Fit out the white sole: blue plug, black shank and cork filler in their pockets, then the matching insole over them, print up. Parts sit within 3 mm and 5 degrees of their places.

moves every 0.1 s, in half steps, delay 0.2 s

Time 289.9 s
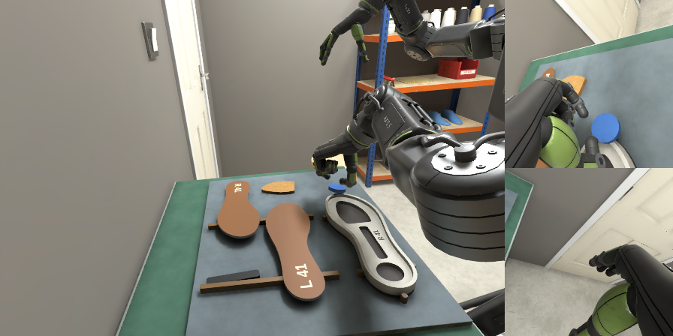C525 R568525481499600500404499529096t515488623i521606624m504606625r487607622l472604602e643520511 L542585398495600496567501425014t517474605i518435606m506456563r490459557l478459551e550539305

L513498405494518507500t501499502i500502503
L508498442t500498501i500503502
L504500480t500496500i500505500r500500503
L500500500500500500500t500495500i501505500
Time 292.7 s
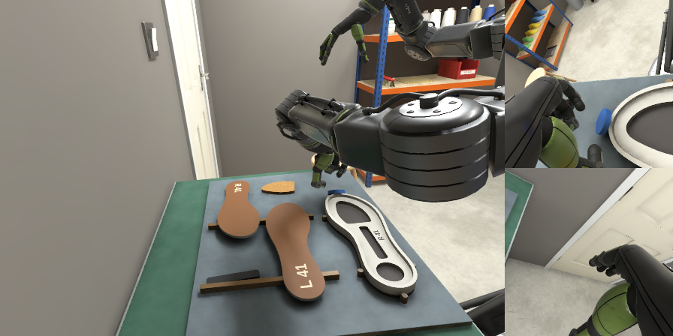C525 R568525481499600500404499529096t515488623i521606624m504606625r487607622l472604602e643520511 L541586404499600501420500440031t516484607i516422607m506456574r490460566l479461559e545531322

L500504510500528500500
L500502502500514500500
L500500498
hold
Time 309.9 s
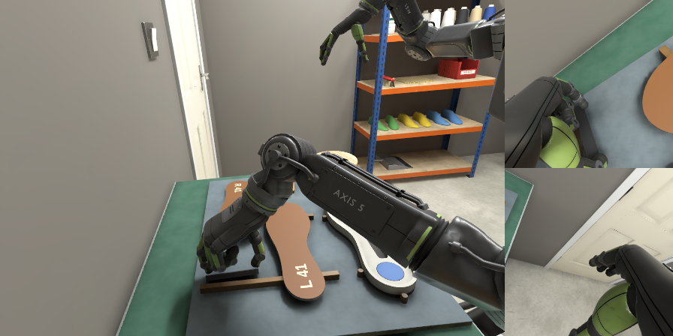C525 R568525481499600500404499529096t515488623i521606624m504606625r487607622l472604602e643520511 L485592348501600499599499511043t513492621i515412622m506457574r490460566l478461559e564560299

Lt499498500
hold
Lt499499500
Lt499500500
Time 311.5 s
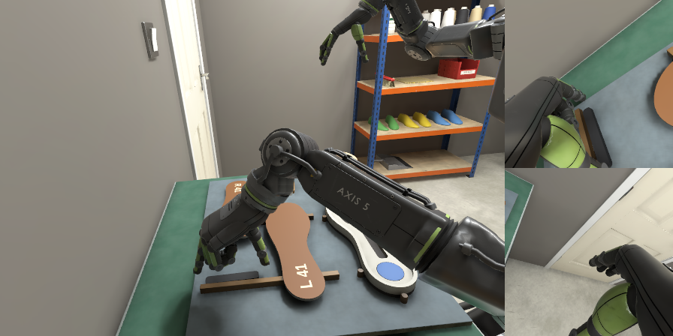C525 R568525481499600500404499529096t515488623i521606624m504606625r487607622l472604602e643520511 L485589345500600499600500509070t515511623i515396624m506457574r490460566l478461559e564558296

L502496492500502500500
hold
hold
L502500500
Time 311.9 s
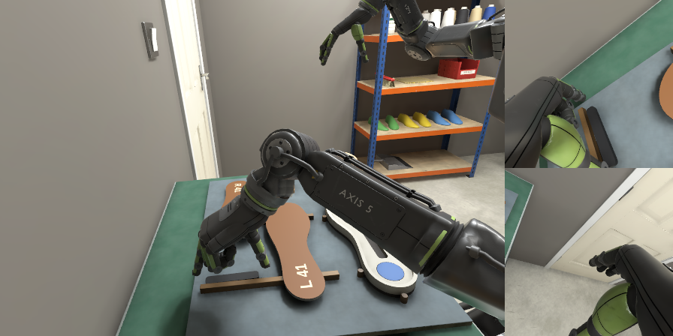C525 R568525481499600500404499529096t515488623i521606624m504606625r487607622l472604602e643520511 L485588343500600499600500507070t515511623i515396624m506457574r490460566l478461559e565558295

L502510498502498502500
L503518496
L503518496
L502512498
L502506500
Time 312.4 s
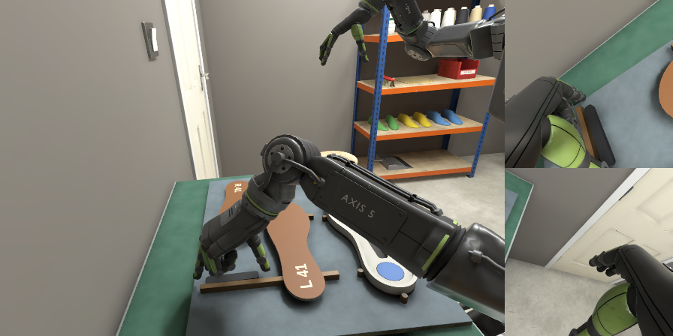C525 R568525481499600500404499529096t515488623i521606624m504606625r487607622l472604602e643520511 L485591343499600500600501508070t515511623i515396624m506457574r490460566l478461559e566559295

hold
hold
L502498498
hold
hold
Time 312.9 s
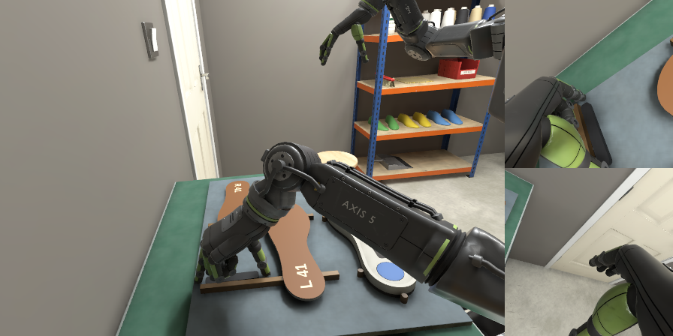C525 R568525481499600500404499529096t515488623i521606624m504606625r487607622l472604602e643520511 L485593343499600500600501508070t515511623i515396624m506457574r490460566l478461559e566560295

hold
L501498496
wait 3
Lt500492501i500510501
hold
Lt500493501i500506501
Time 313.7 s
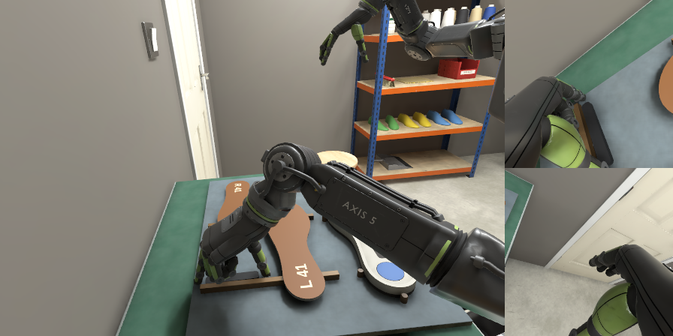C525 R568525481499600500404499529096t515488623i521606624m504606625r487607622l472604602e643520511 L485593343499600500600501508070t515511623i515396624m506457574r490460566l478461559e566560294

Lt500497501
Lt500493502i500506502m500500499r500500499l501500499
Lt500489502i500512502m500500497r500500497l501500497
Lt500488502i500513502
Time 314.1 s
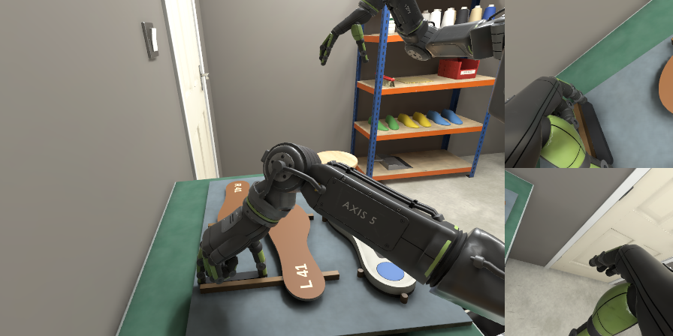C525 R568525481499600500404499529096t515488623i521606624m504606625r487607622l472604602e643520511 L485593343499600500600501508061t515505624i515402625m506457574r490460566l478461559e566560294

Lm500500497r500500497
Li501512502m500500497r500500497l501499498
Lm500500497l501499498
Lm500500497r500500497l501499498
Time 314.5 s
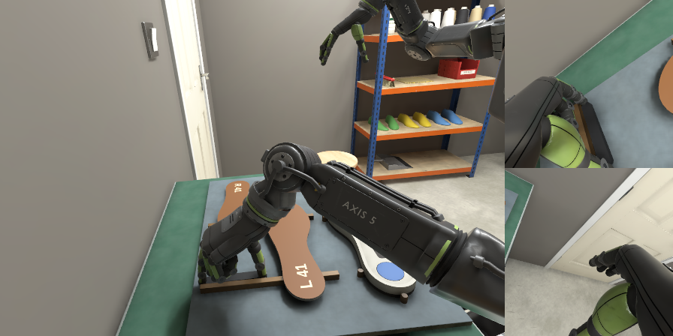C525 R568525481499600500404499529096t515488623i521606624m504606625r487607622l472604602e643520511 L485592343499600500600501508060t515505625i514403626m506457571r490460563l479461556e566560294

L501496506m500500497r500499497l500500498e493494503
L500490520
L497488534m500500497r500499497l500500498
L496494548
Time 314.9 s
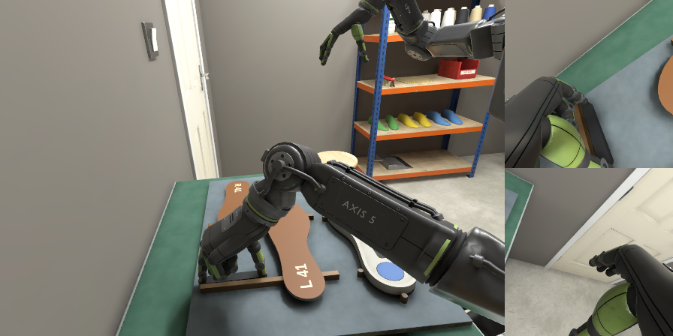C525 R568525481499600500404499529096t515488623i521606624m504606625r487607622l472604602e643520511 L485592343499600500600501508060t515505625i515404626m507457567r490460560l479460554e566559295

L498500549
L498504540m500499498r500499499l500499499
L499506524
hold
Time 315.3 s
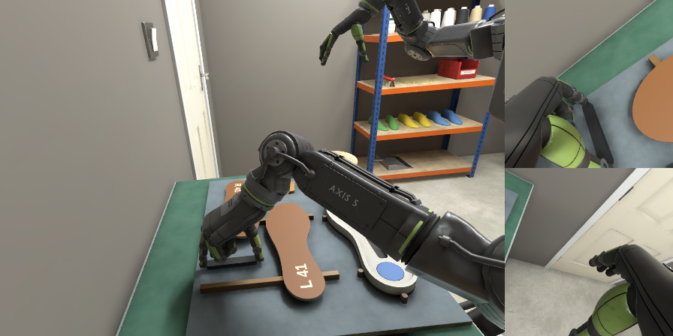C525 R568525481499600500404499529096t515488623i521606624m504606625r487607622l472604602e643520511 L484591353499600500600501508060t515505625i515404626m507457564r490459557l479460552e563560302

Lm500499499r500499499l500499499
hold
hold
Lt501494501i500506501
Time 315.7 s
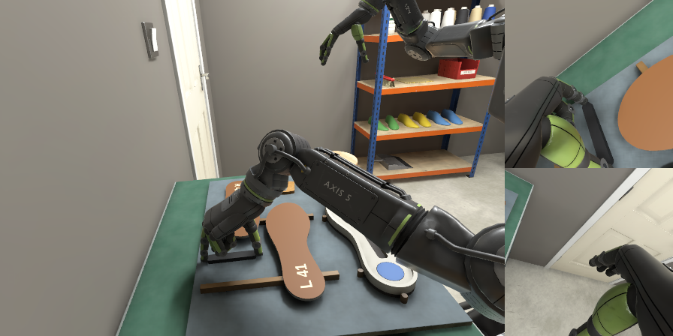C525 R568525481499600500404499529096t515488623i521606624m504606625r487607622l472604602e643520511 L484592356499600500600501508061t515505625i515404626m507455562r490458556l478458551e562560304

Lt500499500i500499500m500501500r500500501l500501501
Lt500502500i500498500
Lt500503500i500497500
hold
Li500498500m500500502r500501501l501500501
Lm500500504r500501502
L502494498t500501500i500497499m500501506r500502503l501501504
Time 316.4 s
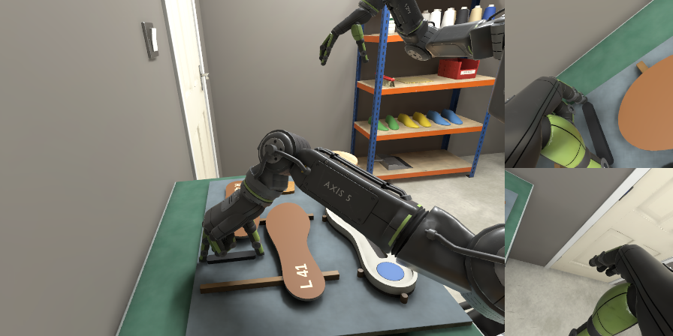C525 R568525481499600500404499529096t515488623i521606624m504606625r487607622l472604602e643520511 L484592356499600500600501508064t515508624i515401626m507456562r490458557l478459552e562560304

L502484498m500501507r500502503l500501503
L500470498t500501500i500498500m500500506r500501506
L500470500m500500505l500500502
L502482500
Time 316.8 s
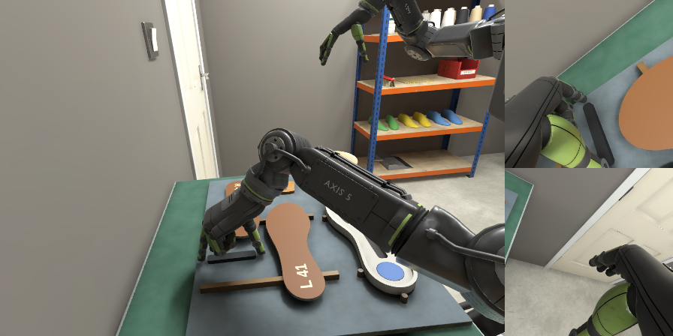C525 R568525481499600500404499529096t515488623i521606624m504606625r487607622l472604602e643520511 L484591356499600500600501508067t515509624i515398625m507457568r491460560l479460555e562560304

Lm500500502r500500502
Ll500500502
Lm500500501
L500494498500506500500t500488500i500510500l501501503
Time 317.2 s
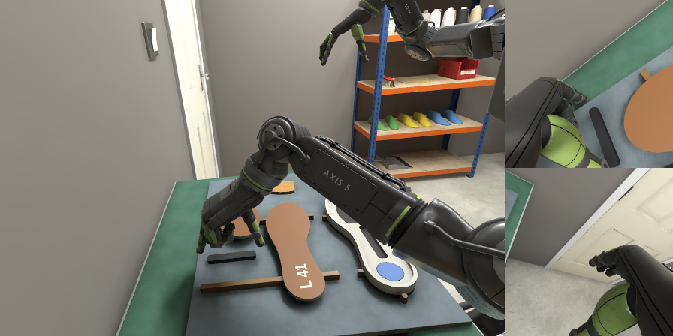C525 R568525481499600500404499529096t515488623i521606624m504606625r487607622l472604602e643520511 L484587356499600500600501508067t515509624i515399625m506457573r491460565l478460557e561559305

L498484498500516500500t500487500
L497478495500528500500t500489498i500510498
L495480495500538500500t500492494i500509489
L493484494500544500500t501489486i501512482
